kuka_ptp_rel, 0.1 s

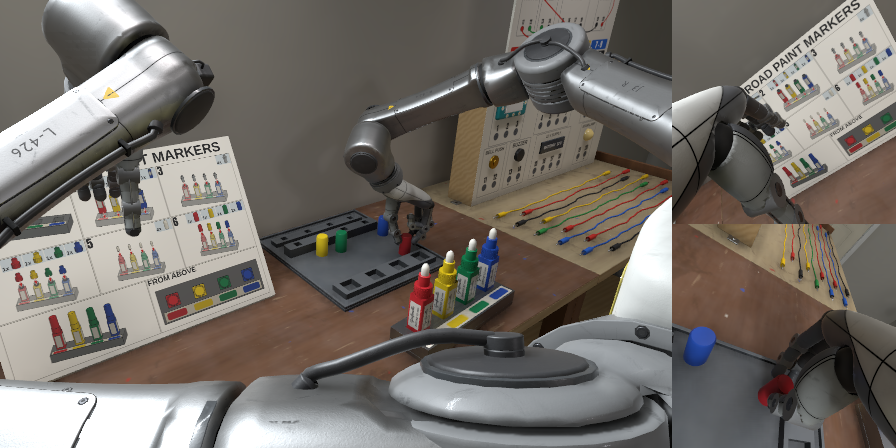R joints 94 44 -116 63 -85 89 -41, 682 -327 45, 0 0 -100, -27 -96 0, 15, tips 16 37 133, 25 69 135, 6 68 135, -11 43 68. L joints 64 61 -39 123 61 -98 65, 635 228 274, 0 0 -100, -100 0 0, 104, tips 9 10 133, 25 -112 135, 7 -113 135, -11 -113 131. Torso joints 690. Base. Camera 41 371 530, 70 -56 -44, -61 -79 3

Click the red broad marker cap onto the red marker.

R: PTP_REL {A1 0.11, A2 0.10, A3 0.01, A4 0.19, A5 0.01, A6 0.07, A7 0.07}
R: GRIP(0.7)
R: SET_ring({ring_x 0.0, ring_y 0.0, ring_z -1.7})
